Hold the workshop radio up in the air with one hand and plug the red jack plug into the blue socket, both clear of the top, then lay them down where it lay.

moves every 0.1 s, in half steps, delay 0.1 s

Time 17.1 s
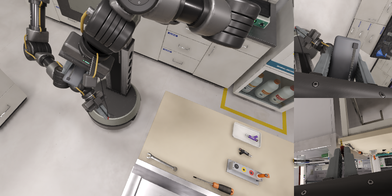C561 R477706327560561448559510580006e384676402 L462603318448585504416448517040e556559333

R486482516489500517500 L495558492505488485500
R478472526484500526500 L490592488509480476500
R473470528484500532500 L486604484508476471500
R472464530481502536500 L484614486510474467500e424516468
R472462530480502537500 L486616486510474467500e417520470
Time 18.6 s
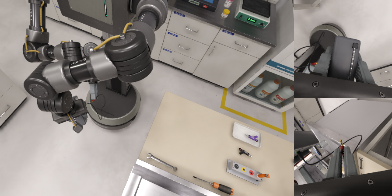C561 R461682341508559420523577559006e387673396 L452677313512598514410516460040e500580320

R478478486483502530500 L480572520505482481500
R475486482487502525500 L485556518505486485500
R471496481491502520500 L490532509503492491500
R470502483492500516500 L496512505
R479504488
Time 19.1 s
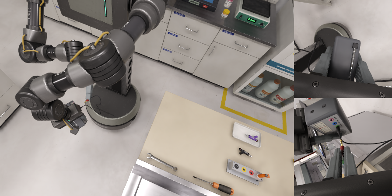C561 R455679337495549413506587549006e388667390 L448691316523595520419530450040e483593323

hold
hold
hold
hold
hold
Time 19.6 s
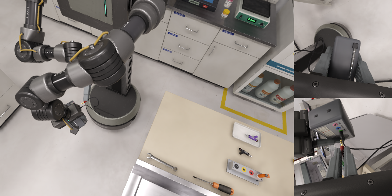C561 R453679336494548412503588548006e385665389 L448691317523595520418530451040e482594323

hold
hold
hold
R491502497499502502500
R483504494
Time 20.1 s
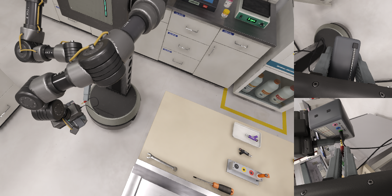C561 R453679336494548412503588548006e385665389 L448691317523595520418530451040e482594323

R478504490499502502500
R482504491499502502500
R486504493
R491504497
R494502498
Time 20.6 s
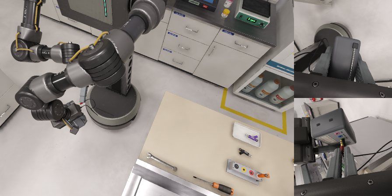C561 R449680334492547412503588547006e383664388 L448691317523595520418530451040e482594323

hold
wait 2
R498500499
R497500497
R495500496
R493502495
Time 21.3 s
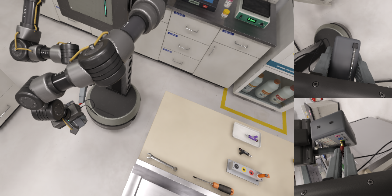C561 R448680334492547412503588547006e381663388 L448691317523595520418530451040e482594323

R491502497
R489502494 L502498501502502501500
R489504494 L504498501502504501500
R488504491499504502500 L505498504502506501500
R486506491492508497500 L507496505502508501500
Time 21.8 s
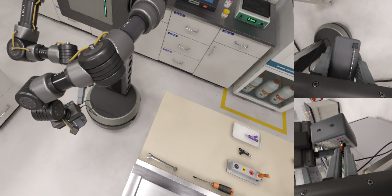C561 R447681333492547412503588547006e379662387 L448691316523595520418530451040e482594323

R489504490482512491500 L507496505504508501500
R489504490475512487500 L509496505504508501500
R489504490475512487500
R488504491484510490500
hold
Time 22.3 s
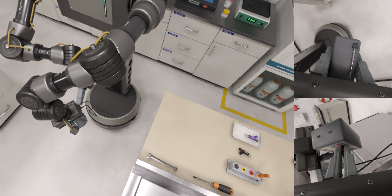C561 R446681332490536407513593535006e380651380 L448691316522595520417529453040e483593323

hold
L506496506
hold
hold
hold
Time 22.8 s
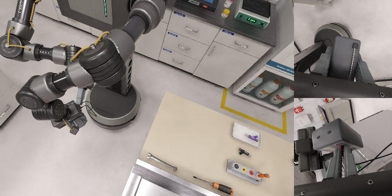C561 R446681332490533406515594532006e380650379 L448691317522595520417529453040e483593323

hold
R491502495499502502500 L503498503503502499500
R492502497499500502500 L501498503501498498500
R494500500500500500500 L499500502501496498500
R497500501500498500500 L497500501498496499500
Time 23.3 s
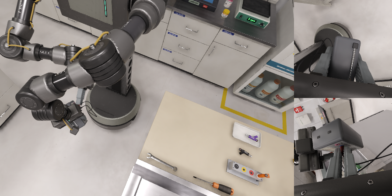C561 R445682332490533406515594532006e380649379 L448691316523595520418530451040e482594323

R501498503 L498500499500496500500
hold
L500498500
hold
hold
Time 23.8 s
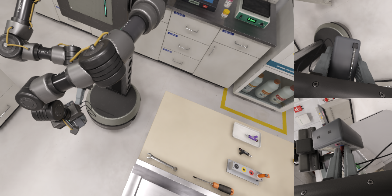C561 R445682332491533406515594532006e380649378 L448691317522595521419530450040e482594323

R502500501500500500513 L500498500500500500500
R500500500 L500498500500502500500
hold
hold
hold
hold
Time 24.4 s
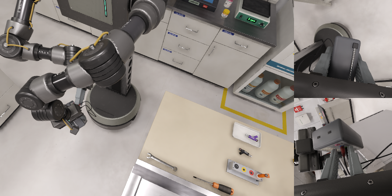C561 R445682331491533406515594532019e380649378 L448691316523595520418530451040e482594323

hold
R508494518505494504500
R516486538509488510500 L504498501500502500500
R522482551514480514500 L520496497497510503500
R522480551517476517500 L540494489495518507500
R522480540519472518500 L560492481492528510500
R521482531518472519500 L572492477492534510500
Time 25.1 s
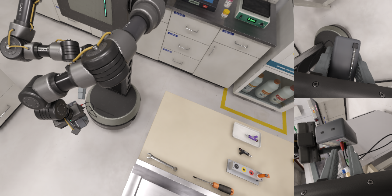C561 R449678340499542409501591542019e377661388 L453690315522596516414527456040e490591320

R517484517518472519500 L577492477491536512500
R515486512518470519500 L577492477491536512500e589468483
R510486508518470519500 L575490476491538512500e590468488
R510486508517472519500 L573490480490540511500e595482490
R508488507515476516500 L571490479490540511500e601496492
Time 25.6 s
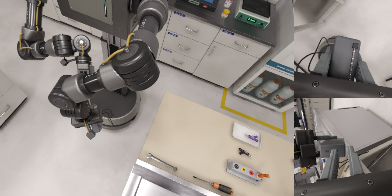C561 R452675344511556418478582553019e381676402 L469689310517599504404517480040e507585317

R509490505514478516500 L570492478489538513500e603496497
R508490503510482512500 L570492478491538512500e606498502
R506492502509486512500e559516530 L567492480491538512500e612508507
L564490481491538512500e617512512
L563492480490538511500e617518519
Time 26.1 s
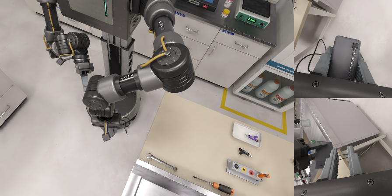C561 R454673345517567427460572556019e401688420 L485687305506599492401507511040e532585317

R497500501500500500500 L563492480489538513500e620524526
L564492481490540511500e616518533
L564490481490538511500
L564490483490540511500
L564490483491538514500
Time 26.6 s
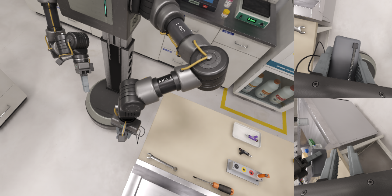C561 R454673345517567428458571557019e402689420 L502686300491598483410500544040e563590326

L566490483491540514500
L566490483489538513500
L566490483490538511500
L566490483490538511500
L566490481490540511500
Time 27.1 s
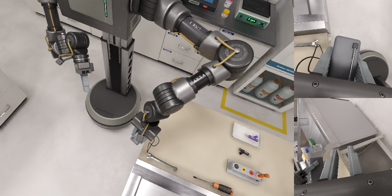C561 R454673345517567428458571557019e402689420 L516684296476595480427496568040e581593338

L568490482490540511500
L572490483490538511500
L574492484489538513500
L576502489490538511500
L575528504490536509500
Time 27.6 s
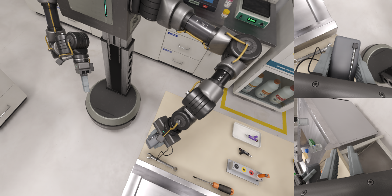C561 R454673345517567428458571557019e402689420 L534682292459590483455497589040e597599353

L567556522491530507500
L550582539494520506500
L531594549497510503500
L517594553
L509590552e501528509
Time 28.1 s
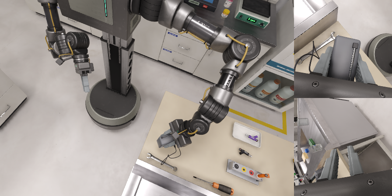C561 R454673345517567428458571557019e402689420 L546696297452587486472500596040e600603358

L505578544
L506568536
L503552522500500500500
L501542515
L500530506
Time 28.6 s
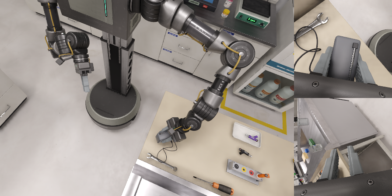C561 R454673345517567428458571557019e402688420 L548715307452587486472500596040e600609358

L501524503
hold
L500504500
hold
hold
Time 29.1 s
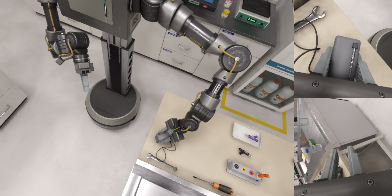C561 R454673345517567428458571556019e402688420 L548720308452587486472500596040e598611356

R500500500 L499500502500502500528
hold
hold
L500500500
hold
L500500500
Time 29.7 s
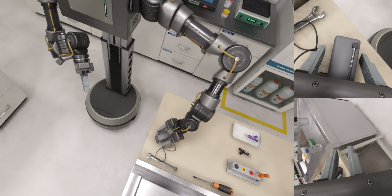C561 R454673345517567428458571557019e402688420 L548720308452587487473500596068e598611356

L502496501
L509476503
L519450505
L529424508
L533412510
L530412511
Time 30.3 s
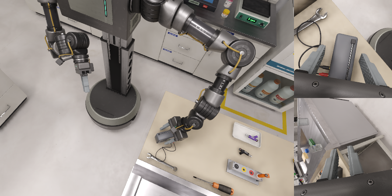C561 R454673345517567428458571557019e402688420 L551712308452587486473500596068e602608362

L527422508
L515450505
hold
hold
hold
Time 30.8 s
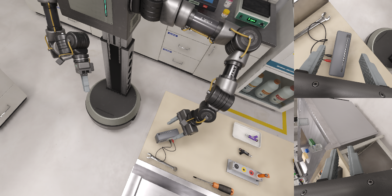C561 R454673345517567428458571556019e402688420 L556697310452586486473500596068e607605372

hold
hold
hold
hold
hold
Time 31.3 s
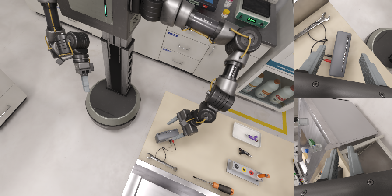C561 R454673345517567428458571556019e402688420 L556697310452587487473500596068e607605371

hold
hold
hold
hold
hold
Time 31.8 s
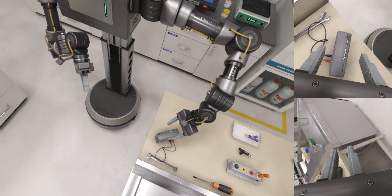C561 R454673345517567428458571557019e402688420 L556697310452587487473500596068e607605371

done
